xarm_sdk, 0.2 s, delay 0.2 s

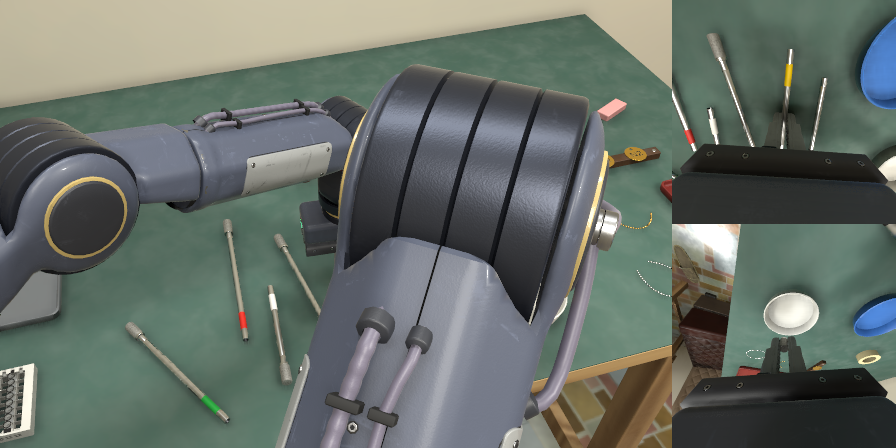R 681 -243 90, 41 -18 -90, 37 93 -2, 11. L 646 -23 12, 0 0 -100, 54 -84 0, 7. Camera 131 -233 655, 65 29 -70, 38 -92 -2
right.set_servo_cartesian([681.2, -242.8, 90.2, -179.0, 26.3, 158.5])
right.set_gripper_position(83)
left.set_servo_cartesian([646.2, -22.8, 12.1, 180.0, -0.3, 32.8])
left.set_gripper_position(51)

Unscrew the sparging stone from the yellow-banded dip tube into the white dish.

right.set_servo_cartesian([681.2, -243.9, 75.7, -179.9, 28.3, 150.0])
right.set_gripper_position(0)
left.set_servo_cartesian([645.7, -22.9, 12.4, 179.9, 0.2, 32.8])
left.set_gripper_position(183)
